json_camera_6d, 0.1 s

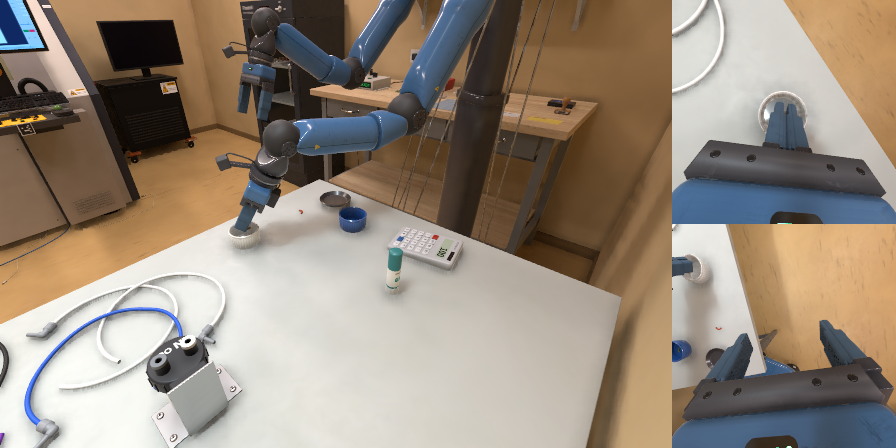R -238 -319 913, -24 92 31, -70 -39 60, 94. L -215 -1 740, -49 75 46, -4 -54 84, 4. Camera 447, -2 -84 -54
{"right": {"position": [-0.238, -0.319, 0.913], "rotation": [-0.669, 0.070, -0.740, -0.702, -0.388, 0.598], "gripper": 0.094}, "left": {"position": [-0.215, -0.001, 0.740], "rotation": [-0.874, -0.389, -0.293, -0.041, -0.542, 0.840], "gripper": 0.004}}

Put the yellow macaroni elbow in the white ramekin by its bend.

{"right": {"position": [-0.238, -0.319, 0.913], "rotation": [-0.669, 0.070, -0.740, -0.702, -0.388, 0.598], "gripper": 0.094}, "left": {"position": [-0.216, 0.013, 0.749], "rotation": [-0.873, -0.390, -0.293, -0.040, -0.541, 0.840], "gripper": 0.006}}
